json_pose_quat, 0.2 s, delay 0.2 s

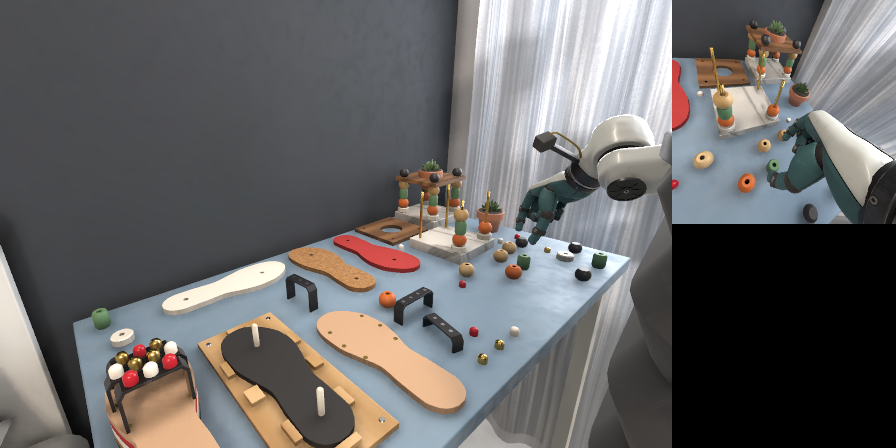R 355 -440 81, 23 20 -95, 64 -77 0, 35, tips 15 12 124, 15 81 126, 6 44 74, -10 40 66, -22 39 60. Base. Camera 133 293 346, 69 -64 -33, -69 -72 -4
{"arm": {"position": [0.355, -0.440, 0.081], "rotation": [0.054, -0.929, -0.336, -0.145], "gripper": 0.035, "thumb": [0.015, 0.012, 0.124], "index": [0.015, 0.081, 0.126], "middle": [0.006, 0.044, 0.074], "ring": [-0.010, 0.040, 0.066], "little": [-0.022, 0.039, 0.060]}, "base": [0.000, 0.000, 0.000]}

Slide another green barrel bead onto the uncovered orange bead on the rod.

{"arm": {"position": [0.353, -0.438, 0.062], "rotation": [0.053, -0.929, -0.337, -0.145], "index": [0.015, 0.082, 0.126], "middle": [0.006, 0.044, 0.073], "little": [-0.021, 0.039, 0.059]}}
